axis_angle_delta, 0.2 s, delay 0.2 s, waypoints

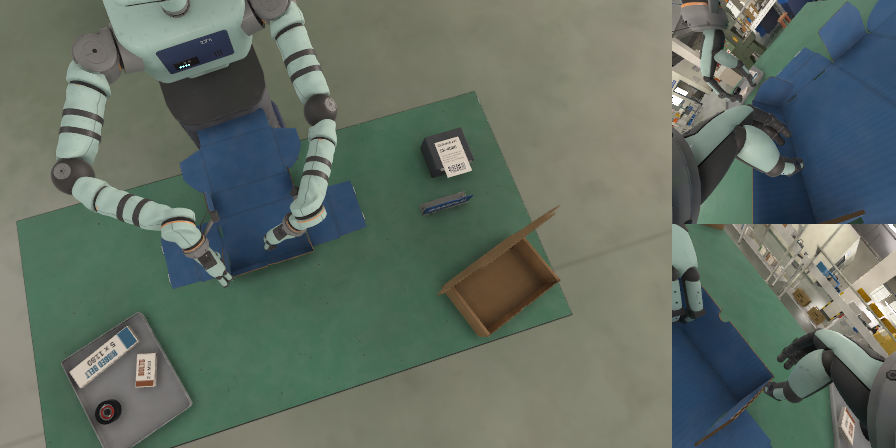R 675 -137 112, 7 7 -100, 98 16 8, 32, tips 12 17 104, 17 62 105, 2 61 105. L 637 24 70, 0 -1 -100, -14 99 -1, 32, tips 13 -17 105, 18 -63 105, 3 -61 105. Base. Camera 932 77 1259, -23 9 -97, 37 93 0

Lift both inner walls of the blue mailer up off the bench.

right position: -2.2 -5.6 0.0; rotation: -0.06 -0.31 0.95 16.4; gripper: 3.1; thumb: 0.0 0.0 0.0; index: 0.0 -0.1 0.0; middle: 0.1 -0.1 0.0
left position: -0.4 4.5 4.0; rotation: -0.12 0.09 0.99 1.1; gripper: 3.0; thumb: 0.0 -0.1 -0.1; index: 0.0 0.2 0.0; middle: 0.0 0.0 0.0
base: 0.0 0.0 0.0
